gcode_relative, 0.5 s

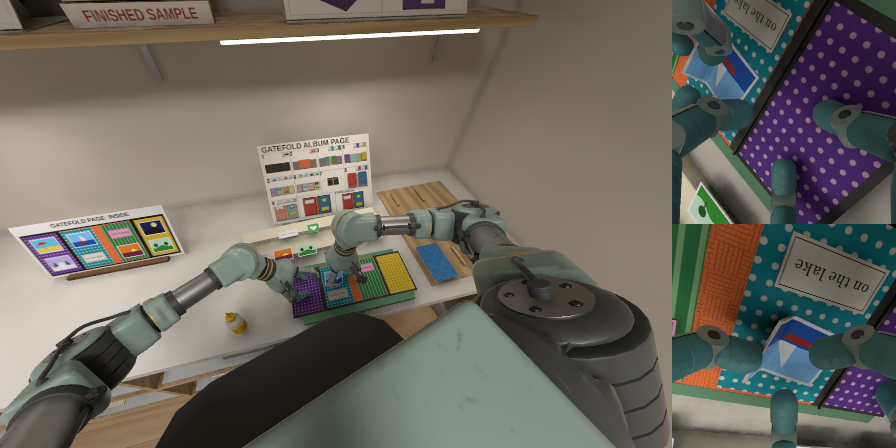R 399 -209 32, 5 12 -99, 40 91 14, 33, tips 0 -23 131, 22 13 132, -22 13 132. L 414 -114 37, -16 -60 -79, -74 60 -31, 44, tips 0 30 146, 26 -15 146, -26 -15 146. Base. Head -29 49. Camera 90 -38 685, 58 -31 -75, -48 -88 0

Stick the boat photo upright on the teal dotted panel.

T1 G91 G1 X2.0 Y5.0 Z9.8 A14.1 B-6.2 C-0.7 S25.4
T1 M100 (thumb) 0.0 -0.1 0.3
T2 G91 G1 X0.0 Y-0.5 Z-0.1 A0.0 B0.0 C0.0 S53.6
